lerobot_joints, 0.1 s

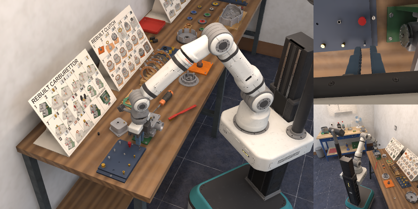R joints 10 29 102 -1 48 44, 589 -94 927, 1 -2 -100, -80 -60 0, 15. Torso joints 464. Base. Camera 1066 941 2119, -36 -66 -66, -88 47 0
{"j1.pos": 9.7, "j2.pos": 29.4, "j3.pos": 101.6, "j4.pos": -1.4, "j5.pos": 48.0, "j6.pos": 44.1, "grip.pos": 14, "t1.pos": 464.2, "forward.pos": 0.0, "left.pos": 0.0, "turn_left.pos": 0.0}

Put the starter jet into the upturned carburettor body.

{"j1.pos": 9.9, "j2.pos": 30.8, "j3.pos": 101.5, "j4.pos": -0.1, "j5.pos": 47.4, "j6.pos": 43.0, "grip.pos": 14, "t1.pos": 464.3, "forward.pos": 0.1, "left.pos": 0.0, "turn_left.pos": 0.0}
